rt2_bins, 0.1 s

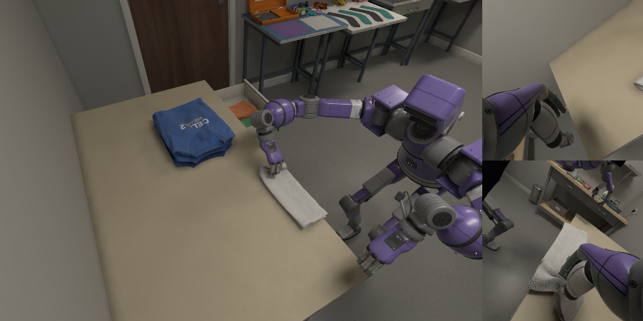R 607 -253 830, 0 -6 -100, 0 100 -6, 8, tips 16 40 122, 20 63 125, 4 63 124, -13 59 122. L 614 246 933, 0 0 -100, -100 0 0, 41, tips 15 -19 124, 21 -74 125, 4 -75 125, -13 -75 122. Base. Camera 1112 356 1697, -34 -59 -73, -88 48 2

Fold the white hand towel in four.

0 128 128 128 128 128 128 255 128 128 128 128 128 128 128 128 128 128 128 128 128 128 128 128 128 128 146 128 128 128 128 128 128 128 128 128 128 128 128 128 128 128
